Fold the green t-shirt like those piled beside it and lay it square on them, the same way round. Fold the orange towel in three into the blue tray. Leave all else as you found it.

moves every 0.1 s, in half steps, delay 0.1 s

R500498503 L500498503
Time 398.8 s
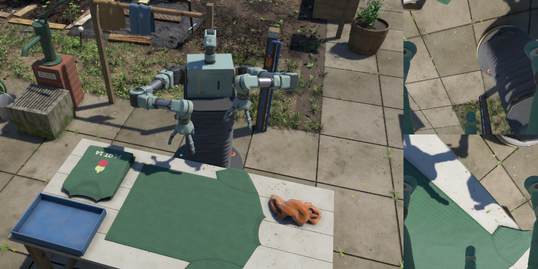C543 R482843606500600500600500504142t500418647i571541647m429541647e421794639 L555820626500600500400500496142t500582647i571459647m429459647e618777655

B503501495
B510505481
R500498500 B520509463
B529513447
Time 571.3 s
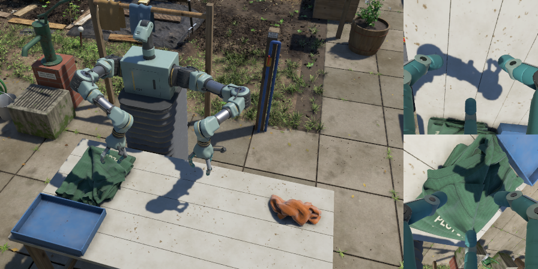C543 R396828560460591488408462510070t500457647i537521647m463522647e367750609 L506826547500600499542500409080t500548647i542476647m458476646e550766604

R551562520507486527500
R549564517505486528500
R543562516504486527500e587562488
R536562513506488525500e578574489
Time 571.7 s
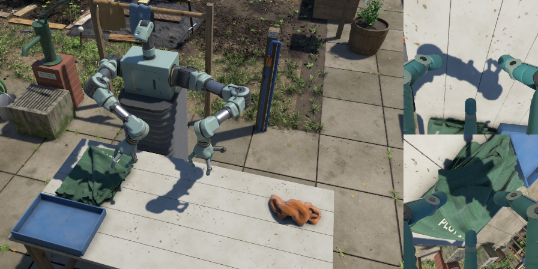C543 R403837562449585489414449502070t500457647i537521647m463522647e380755607 L506826547500600499542500409080t500548647i542476647m458476646e550766604

R525558511505490521500e559576490
R517554510504494519500e550572494 L497496502
R507550507503496515500e535572495
R502548506502496513500e527570496
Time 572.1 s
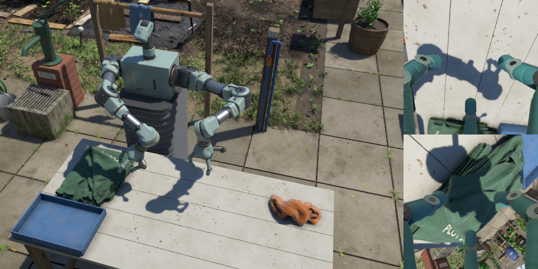C543 R407848563438578488422438496070t500457647i537521647m463522647e392768605 L506826547500600499542500409080t500548647i542476647m458476646e549766604

R496548505504496512500e520568498
R493546505503498510500e514564500
R491542504503498510500
R491538504
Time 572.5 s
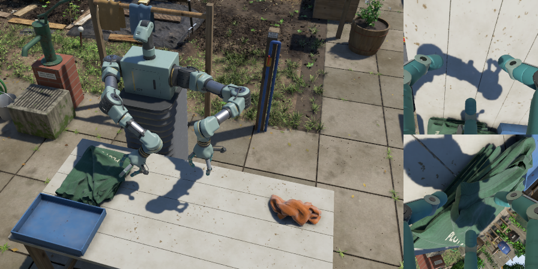C543 R407856563434574489426433493070t500457647i537521647m463522647e394778604 L506826547500600499542500409080t500548647i542476647m458476646e549766604

R491530504502498506500
R493520505e506532501
R495510503
hold
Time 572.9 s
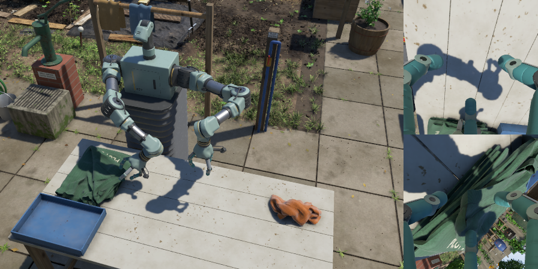C543 R406861564432572489428431492070t500457647i537521647m463522647e395783604 L506826547500600499542500409080t500548647i542476647m458476646e550766604

hold
hold
R496496505
R493496507
R485494510
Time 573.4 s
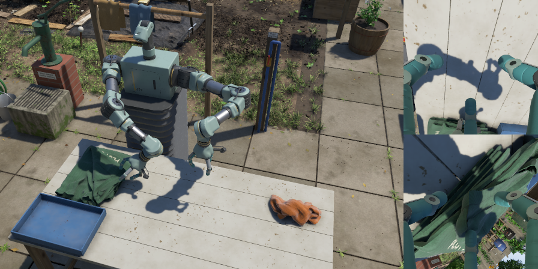C543 R406861564432572489428431492070t500457647i537521647m463522647e394783604 L506826547500600499542500409080t500548647i542476647m458476646e549766604

R479494512
R476492515500500503500
R474492516
R474492516
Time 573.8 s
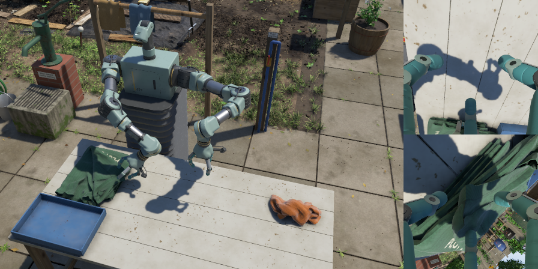C543 R403860565431572489429430492070t500457647i537521647m463522647e391782604 L506826547500600499542500409080t500548647i542476647m458476646e549766604

R475492513500502500500
R477490509
R477490506
R479488505
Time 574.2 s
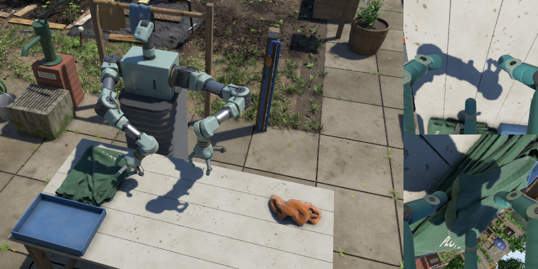C543 R398859567431572489429430493070t500457647i537521647m463522647e387780603 L506826547500600499542500409080t500548647i542476647m458476646e549766604

R480488502
R481486501
R482486498
R482488498
